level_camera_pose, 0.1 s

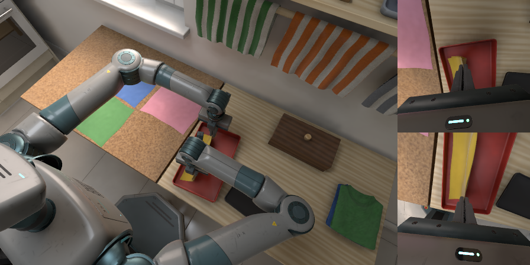R -21 917 254, 0 100 0, 91 0 -41, 2. L 60 917 434, -1 100 0, 91 0 -41, 2. Base. Camera 1779, 0 90 43, 100 1 0
R495729314500600500591500459002 L515729359499600500591500459002 B500500500

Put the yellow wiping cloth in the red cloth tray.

R498733312500600500591500459000 L518732357500600500591500459000
